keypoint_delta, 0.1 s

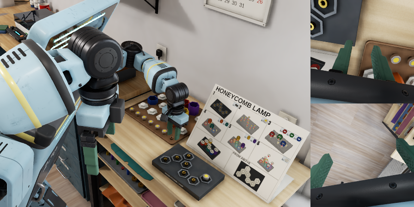R -90 428 476, 0 100 0, 15 0 99, 110. L 112 846 1036, 0 100 -1, -66 1 75, 33. Base. Camera 927, 2 55 83, 100 -4 0

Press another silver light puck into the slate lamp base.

L483507548500499501500500501
